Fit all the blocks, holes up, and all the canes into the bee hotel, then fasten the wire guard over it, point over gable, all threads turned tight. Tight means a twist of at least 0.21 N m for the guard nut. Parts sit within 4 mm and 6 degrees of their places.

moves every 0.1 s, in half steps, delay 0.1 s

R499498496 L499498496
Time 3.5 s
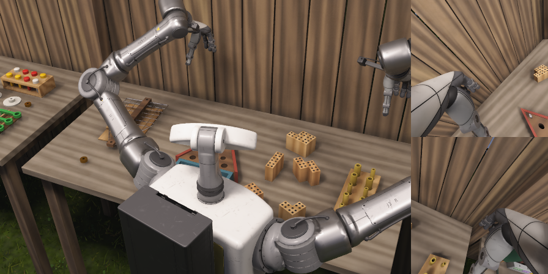C536 R626716573500600500562500579104t509490633i525612635m507613635r489613631e630707479 L484709645500600500438500421104t509510633i525388635m506387635r489387631e401713607

Ri499500500m500498500
Ri497500500m499479498r500489501
R501498497i494500500m498453484r499455493 L501498497
Ri493500499m500442458r499437468
Rm501459454r500448443
Rm502483468r500477450
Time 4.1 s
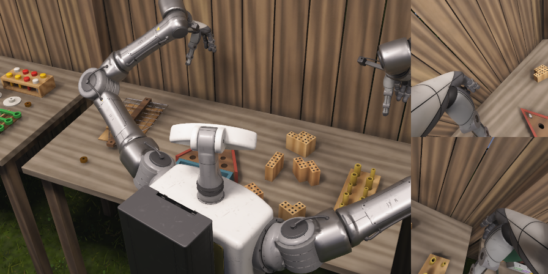C536 R626715573500600500562500579077t509490633i518612634m505555606r488555611e630707479 L484709645500600500438500421104t509510633i525388635m506387635r489387631e401713607

Rr501495477
Rm500499493r501499493
Rm500500495r501500497
hold
hold
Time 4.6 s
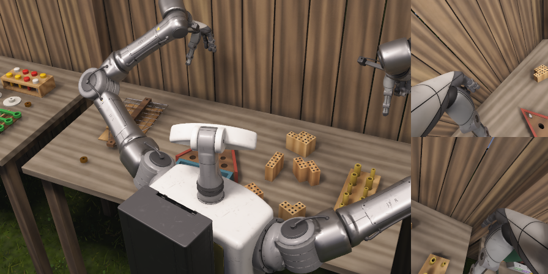C536 R626715573500600500562500579074t509490633i517612634m507547581r489543572e630707479 L484709645500600500438500421104t509510633i525388635m506387635r489387631e401713607

hold
R499500496503500501500
R496498495507502506500
R495496493511502511500e506506487
R495496491513504517500e507506478
R492494490517504523500e509510469
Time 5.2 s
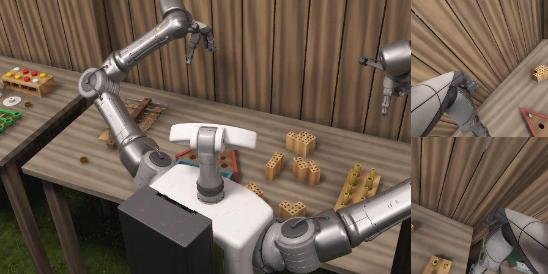C536 R625715573495600505563499578074t509490633i517612634m507547581r489543571e631708476 L484709645500600500438500421104t509510633i525388635m506387635r489387631e401713607

R487488488522506530500e511514462
R483482483526508535500e513514455
R481476479529512542500e512516448
R478468476532514550500e511518440
R475460473533514558500e509518434
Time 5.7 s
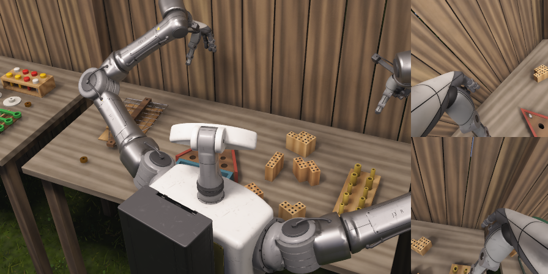C536 R620712571470592524568502574074t509490633i517612634m507547581r489543571e633710466 L484709645500600500438500421104t509510633i525388635m506387635r489387631e401713607

R469448469533514564500e507518433
R468440467532516573500e505520434
R466434468527516584500e503522439
R465428470523514594500e502522448
R467426474517510602500e503526463
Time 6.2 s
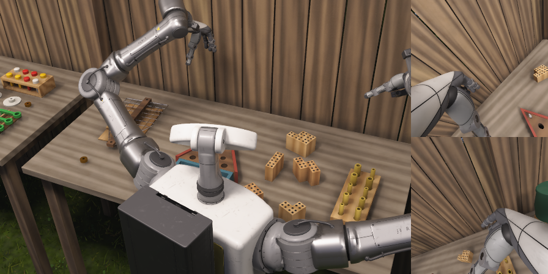C536 R611697565431551552570525567074t509490633i517612634m507547581r489543571e634714449 L484709645500600500438500421104t509510633i525388635m506387635r489387631e402713607

R470430483510506612500e505532479
R478438493499500620500e508540499
R489446504489492628500e512548519
R504456516481484636500e514558531
R521470526472478641500e514570544
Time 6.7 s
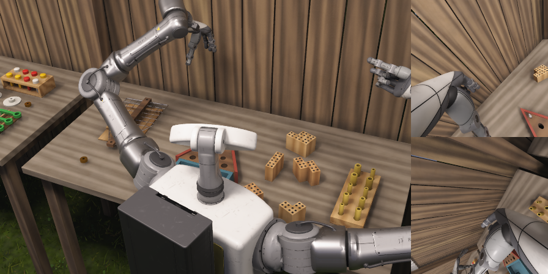C536 R604676562424470558520574564074t509490633i517612634m507547581r489543571e636722444 L484709645500600500438500421104t509510633i525388635m506387635r489387631e402713607

R536486533465472644500e512576549
R550502541460466648500e509582552
R559516548454464648500e505574547
R559528555447460648500e502564544
R551540560440456647500e499554541
